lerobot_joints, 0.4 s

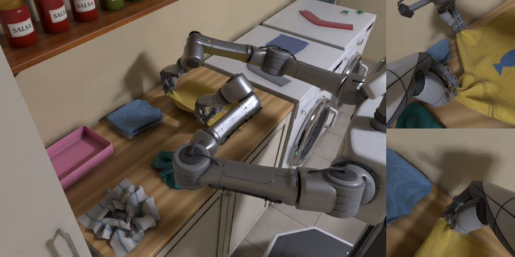R joints 85 28 -52 48 -129 72 -141, 855 -70 84, 5 0 -100, 100 -7 5, 0, tips 20 58 129, 26 63 136, 6 50 130, -11 54 132. L joints 82 40 -68 123 51 -100 98, 612 17 93, 5 1 -100, -100 -6 -5, 0, tips 19 -51 131, 29 -62 136, 6 -62 135, -11 -55 131. Torso joints 592. Base. Camera 128 864 915, 41 -63 -67, -84 -54 0
{"right_j1.pos": 85.2, "right_j2.pos": 28.4, "right_j3.pos": -52.1, "right_j4.pos": 47.9, "right_j5.pos": -129.2, "right_j6.pos": 72.0, "right_j7.pos": -141.3, "right_grip.pos": 0, "right_thumb_x.pos": 20.2, "right_thumb_y.pos": 57.7, "right_thumb_z.pos": 128.7, "right_index_x.pos": 25.6, "right_index_y.pos": 62.8, "right_index_z.pos": 136.3, "right_middle_x.pos": 5.9, "right_middle_y.pos": 49.8, "right_middle_z.pos": 130.3, "right_ring_x.pos": -11.4, "right_ring_y.pos": 53.7, "right_ring_z.pos": 131.5, "left_j1.pos": 82.3, "left_j2.pos": 40.1, "left_j3.pos": -68.5, "left_j4.pos": 122.5, "left_j5.pos": 51.5, "left_j6.pos": -99.9, "left_j7.pos": 97.6, "left_grip.pos": 0, "left_thumb_x.pos": 19.0, "left_thumb_y.pos": -51.5, "left_thumb_z.pos": 131.2, "left_index_x.pos": 29.3, "left_index_y.pos": -61.8, "left_index_z.pos": 135.9, "left_middle_x.pos": 6.1, "left_middle_y.pos": -61.8, "left_middle_z.pos": 135.4, "left_ring_x.pos": -11.3, "left_ring_y.pos": -55.0, "left_ring_z.pos": 131.5, "t1.pos": 591.6, "forward.pos": 0.0, "left.pos": 0.0, "turn_left.pos": 0.0}

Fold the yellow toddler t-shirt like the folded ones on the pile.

{"right_j1.pos": 84.6, "right_j2.pos": 34.3, "right_j3.pos": -53.2, "right_j4.pos": 56.5, "right_j5.pos": -130.2, "right_j6.pos": 74.7, "right_j7.pos": -135.7, "right_grip.pos": 0, "right_thumb_x.pos": 22.2, "right_thumb_y.pos": 79.0, "right_thumb_z.pos": 115.8, "right_index_x.pos": 20.6, "right_index_y.pos": 37.7, "right_index_z.pos": 124.4, "right_middle_x.pos": 5.8, "right_middle_y.pos": 50.0, "right_middle_z.pos": 129.8, "right_ring_x.pos": -11.4, "right_ring_y.pos": 53.6, "right_ring_z.pos": 131.5, "left_j1.pos": 83.0, "left_j2.pos": 41.8, "left_j3.pos": -67.0, "left_j4.pos": 123.9, "left_j5.pos": 50.7, "left_j6.pos": -96.7, "left_j7.pos": 93.0, "left_grip.pos": 0, "left_thumb_x.pos": 22.0, "left_thumb_y.pos": -79.5, "left_thumb_z.pos": 115.1, "left_index_x.pos": 21.1, "left_index_y.pos": -39.7, "left_index_z.pos": 125.8, "left_middle_x.pos": 5.8, "left_middle_y.pos": -48.9, "left_middle_z.pos": 129.4, "left_ring_x.pos": -11.3, "left_ring_y.pos": -54.9, "left_ring_z.pos": 131.5, "t1.pos": 591.6, "forward.pos": 0.0, "left.pos": 0.0, "turn_left.pos": 0.0}
